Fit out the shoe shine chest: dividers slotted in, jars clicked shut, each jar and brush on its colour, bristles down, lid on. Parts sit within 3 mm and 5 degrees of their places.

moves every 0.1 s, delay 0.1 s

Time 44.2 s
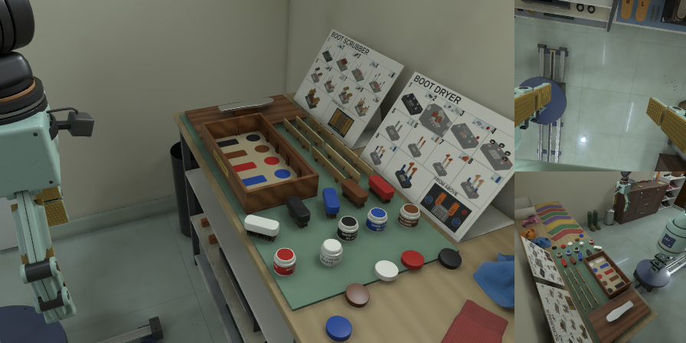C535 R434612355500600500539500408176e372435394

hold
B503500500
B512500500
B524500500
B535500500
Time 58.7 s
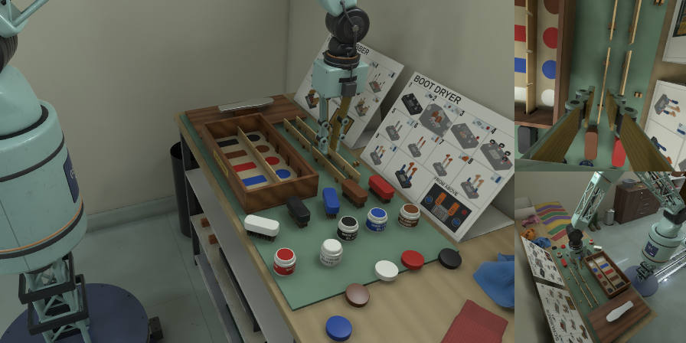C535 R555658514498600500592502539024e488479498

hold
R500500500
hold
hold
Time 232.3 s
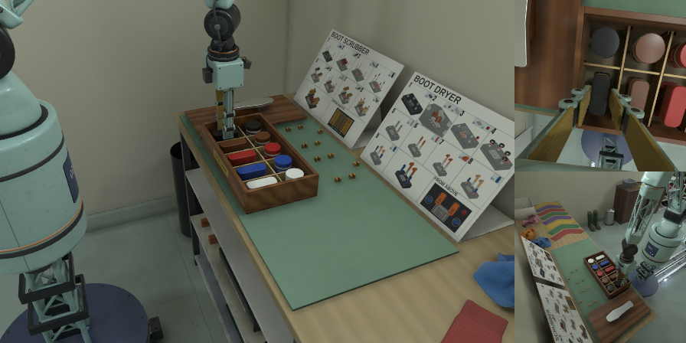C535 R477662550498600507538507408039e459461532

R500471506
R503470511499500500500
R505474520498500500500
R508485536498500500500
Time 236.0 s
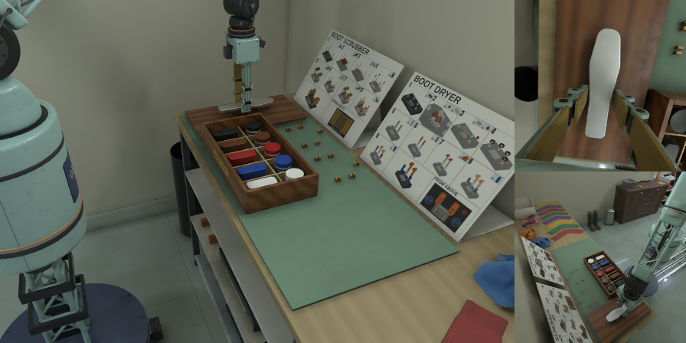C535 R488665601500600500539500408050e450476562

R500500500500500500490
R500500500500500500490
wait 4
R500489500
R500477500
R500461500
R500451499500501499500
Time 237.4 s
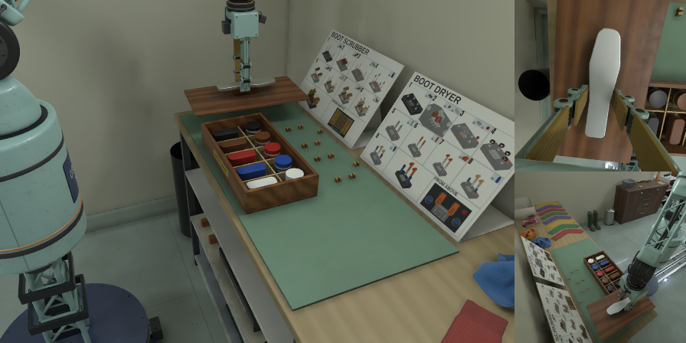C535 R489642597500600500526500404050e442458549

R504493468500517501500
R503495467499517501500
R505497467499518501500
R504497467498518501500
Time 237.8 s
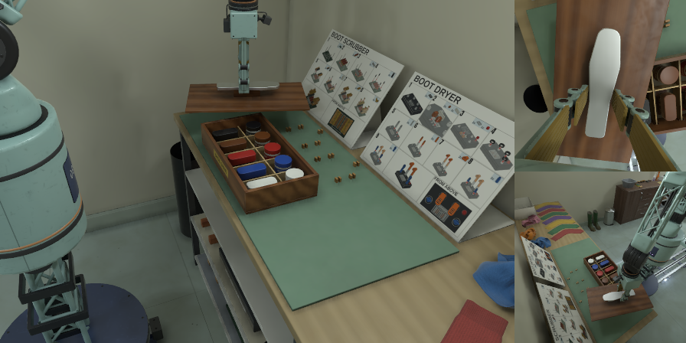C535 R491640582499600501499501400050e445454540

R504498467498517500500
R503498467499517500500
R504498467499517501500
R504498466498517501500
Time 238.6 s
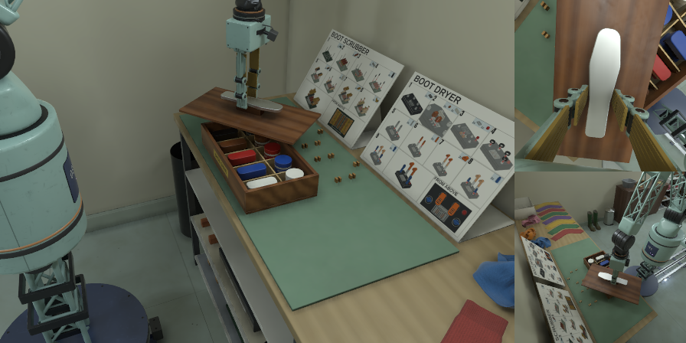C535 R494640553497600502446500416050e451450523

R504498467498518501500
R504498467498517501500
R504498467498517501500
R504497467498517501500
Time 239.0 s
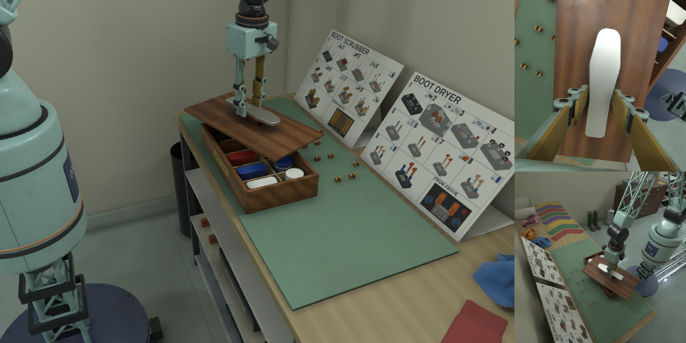C535 R496640539496600501424498435050e454449514

R504498468498517500500
R503499470498516500500
R502501478498512500500
R502502486499508501500
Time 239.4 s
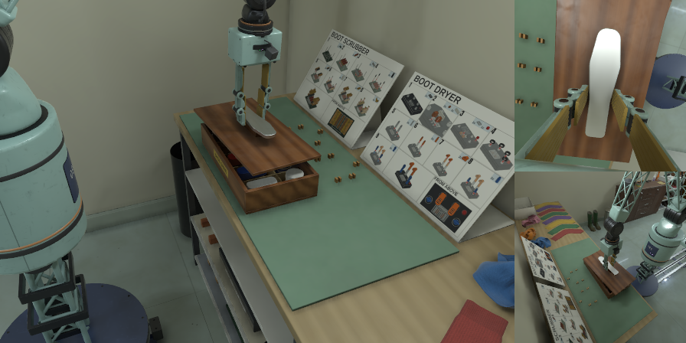C535 R498640525495600501410496457050e457448506

R501501494
R500499498499501500500
R500498500499500499500
hold
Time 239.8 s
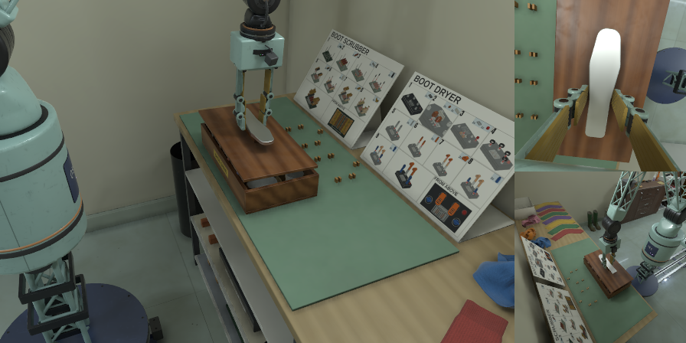C535 R498641523494600501408495462050e458449505

hold
R500502500501500501500
R501506499
R501508499501500501500
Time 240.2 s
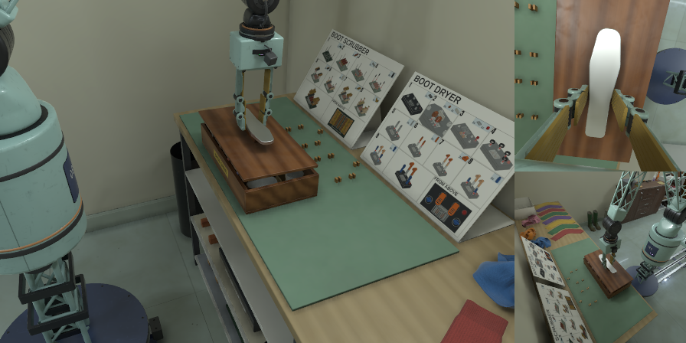C535 R498642523494600502408495461050e459450505

R500507499
R501504498
R502501497
R501499497
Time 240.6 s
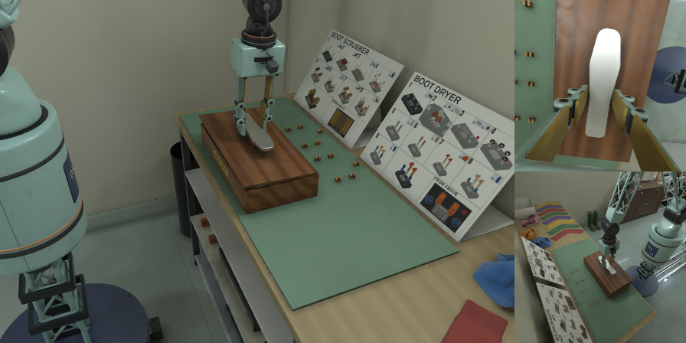C535 R499646522493600502408495461050e462452505

R500499499499500499500
R499500500498500499500
R499501501498500499500
R502500502499500500500
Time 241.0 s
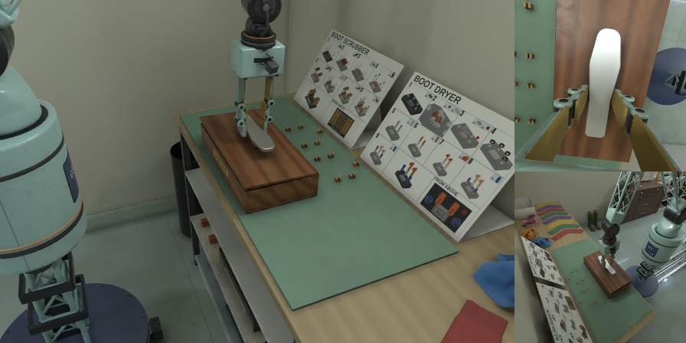C535 R499646522495600501408495461050e462452506

R504499502
R503499501500500500500
R500500500500500498500
R498502500501500496500
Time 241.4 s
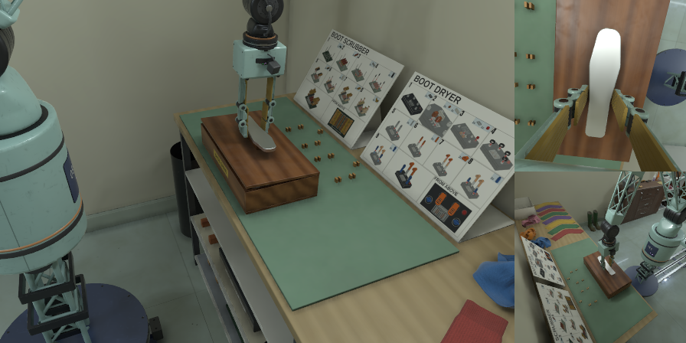C535 R500647522495600500408495461050e462453506

R498503500501500497500
R500501500500500499500
R500500500
R500500500
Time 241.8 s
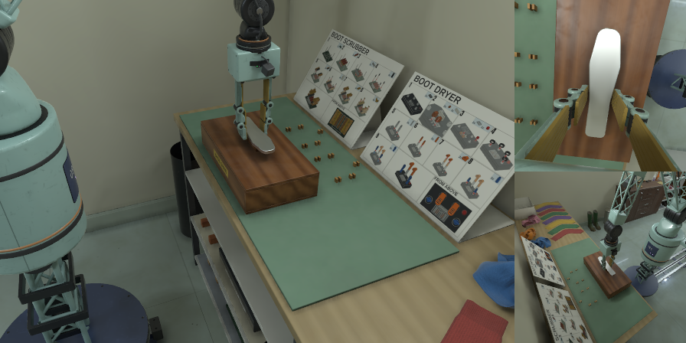C535 R499648522499600502408500461050e462452507

hold
R500498500500500500500
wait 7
R500498500500500500520
R500501500
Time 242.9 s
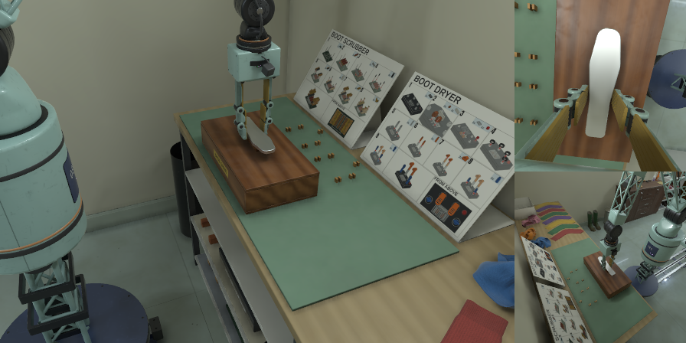C535 R499648522499600502408500461050e462452506

hold
R500501500
hold
hold
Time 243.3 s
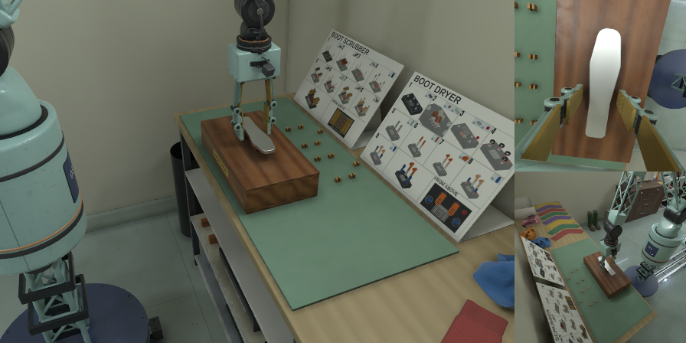C535 R499648522499600502408500461070e462453507

R500491500500500501530
R500480500
R500466500500500500500
R500458500
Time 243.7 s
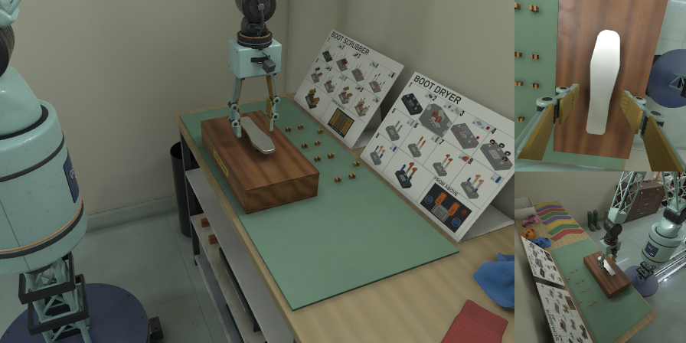C535 R499642522499600502408500461099e456447504

R500453500
R500455500
R500465500
R500476500
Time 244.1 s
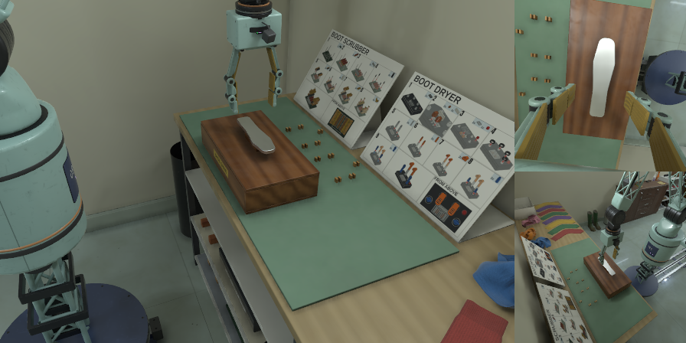C535 R499623522500600502408501461100e442436499

R500489500
hold
hold
hold
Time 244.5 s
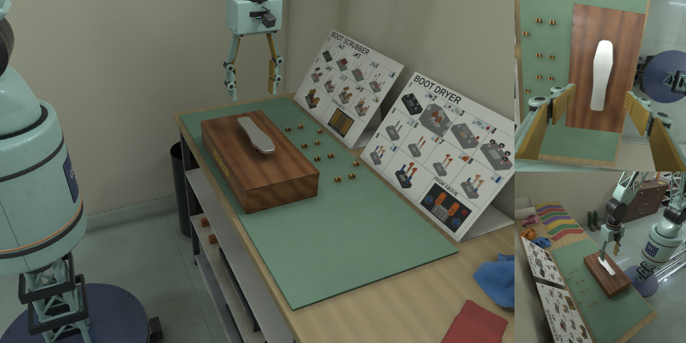C535 R499618522499600502408500461100e440434499

hold
hold
hold
hold
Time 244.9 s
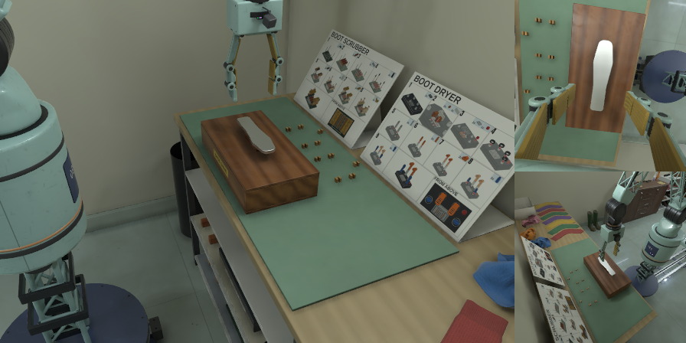C535 R499619522499600502408500461100e441434499

hold
hold
hold
hold
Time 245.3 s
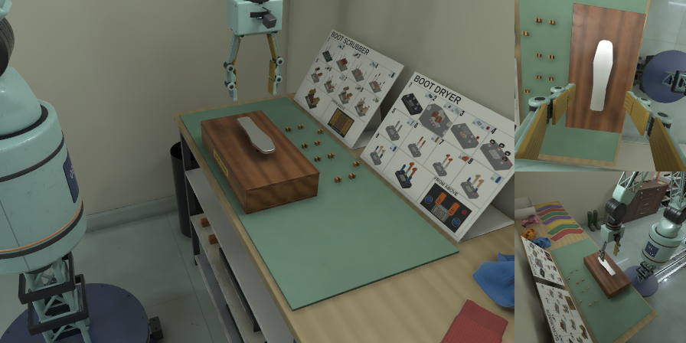C535 R499619522499600502408500461100e441434499

done
